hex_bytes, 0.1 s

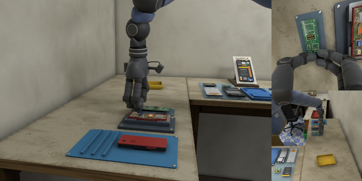R 12 234 760, 2 99 10, -40 10 -91, 0, tips 0 -12 160, 15 11 160, -15 8 159. Camera 251, 0 23 97, 100 -1 0

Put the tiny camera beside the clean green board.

800800800800800800FA38007EC80680081A80080081C801
